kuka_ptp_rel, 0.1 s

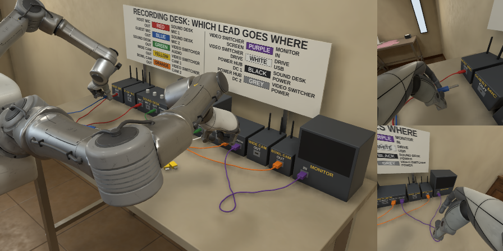R joints 124 119 -120 122 -105 55 -100, 500 -444 1092, 27 33 -91, 76 -64 0, 10, tips 17 32 122, 18 69 124, 7 47 80, -11 43 71. L joints 105 53 -122 92 -106 76 -14, 672 334 940, 42 4 -91, 9 -100 -1, 0, tips 18 -40 122, 19 -62 123, 7 -49 68, -11 -47 60. Torso joints 699. Base. Camera -236 -1012 1609, 65 61 -45, 68 -73 0

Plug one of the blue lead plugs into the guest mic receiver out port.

R: GRIP(9.8)
L: PTP_REL {A1 -1.45, A2 -1.36, A3 0.33, A4 -2.80, A5 -0.16, A6 -0.95, A7 -1.03}
